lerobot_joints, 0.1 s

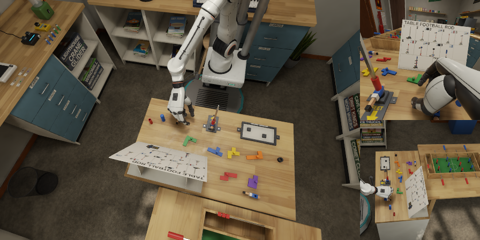R joints 35 3 129 -93 -46 120, 561 -116 78, 19 46 -87, 97 -22 9, 22, tips 21 36 176, 22 97 178, 9 62 105, -14 57 94, -31 55 85. Torso joints 386. Base. Camera 947 -27 958, -38 -15 -91, -23 97 -6
{"j1.pos": 34.9, "j2.pos": 3.1, "j3.pos": 128.9, "j4.pos": -92.5, "j5.pos": -45.7, "j6.pos": 120.2, "grip.pos": 16, "thumb_x.pos": 21.3, "thumb_y.pos": 35.9, "thumb_z.pos": 176.2, "index_x.pos": 21.9, "index_y.pos": 97.0, "index_z.pos": 177.6, "middle_x.pos": 9.1, "middle_y.pos": 61.9, "middle_z.pos": 105.4, "ring_x.pos": -13.8, "ring_y.pos": 57.3, "ring_z.pos": 93.5, "little_x.pos": -30.5, "little_y.pos": 55.2, "little_z.pos": 84.8, "t1.pos": 386.1, "forward.pos": 0.0, "left.pos": 0.0, "turn_left.pos": 0.0}

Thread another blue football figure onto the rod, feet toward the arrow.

{"j1.pos": 37.5, "j2.pos": 8.5, "j3.pos": 121.4, "j4.pos": -97.1, "j5.pos": -57.7, "j6.pos": 125.0, "grip.pos": 16, "thumb_x.pos": 21.4, "thumb_y.pos": 35.2, "thumb_z.pos": 176.3, "index_x.pos": 21.5, "index_y.pos": 96.8, "index_z.pos": 177.5, "middle_x.pos": 9.0, "middle_y.pos": 62.1, "middle_z.pos": 105.7, "ring_x.pos": -13.8, "ring_y.pos": 57.3, "ring_z.pos": 93.1, "little_x.pos": -30.3, "little_y.pos": 55.2, "little_z.pos": 85.0, "t1.pos": 386.1, "forward.pos": 0.0, "left.pos": 0.0, "turn_left.pos": 0.0}
